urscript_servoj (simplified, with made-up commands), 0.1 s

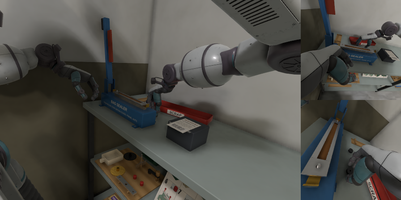R joints 80 26 -101 99 61 -37 12, 575 128 27, 0 0 -100, 34 94 0, 35, tips 22 30 153, 34 86 154, 9 85 154. L joints -32 15 30 140 66 -66 18, 293 273 107, 6 -71 -70, -98 -19 11, 30, tips 21 -33 153, 30 -83 155, 6 -83 155. Torso joints 554. Base. Camera -27 -439 334, 68 68 -29, 72 -68 10
right: servoj([1.3927, 0.4580, -1.7629, 1.7207, 1.0586, -0.6470, 0.2072])
right: rq_move(181)
right: set_thumb([0.022, 0.030, 0.153])
right: set_index([0.034, 0.086, 0.154])
right: set_middle([0.009, 0.085, 0.154])
left: servoj([-0.5594, 0.2539, 0.5267, 2.4435, 1.1540, -1.1453, 0.3180])
left: rq_move(191)
left: set_thumb([0.021, -0.033, 0.153])
left: set_index([0.030, -0.083, 0.155])
left: set_middle([0.006, -0.083, 0.155])
set_torso([0.554])
set_base([0.000, 0.000, 0.0000])

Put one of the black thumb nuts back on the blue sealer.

right: servoj([1.3873, 0.4579, -1.7639, 1.7178, 1.0528, -0.6444, 0.2076])
right: rq_move(180)
right: set_index([0.033, 0.086, 0.154])
right: set_middle([0.009, 0.085, 0.155])
left: rq_move(189)
left: set_thumb([0.022, -0.033, 0.153])
